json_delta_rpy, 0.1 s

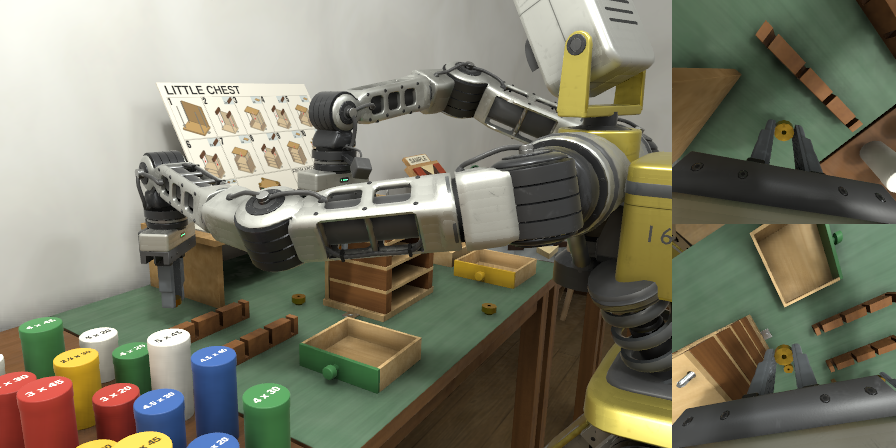R 388 138 141, 0 0 -100, 20 98 0, 23. L 600 298 50, 0 0 -100, -50 87 0, 25. Base. Camera -141 825 383, 59 -77 -23, -79 -61 0

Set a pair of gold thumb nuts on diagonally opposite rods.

{"right": {"position": {"x": 1.5, "y": -8.5, "z": 23.0}, "rotation": {"roll": 0.1, "pitch": -0.1, "yaw": 1.9}, "grip": 0.00}, "left": {"position": {"x": -2.7, "y": -2.4, "z": 24.2}, "rotation": {"roll": 0.0, "pitch": 0.0, "yaw": 0.2}, "grip": 0.13}}
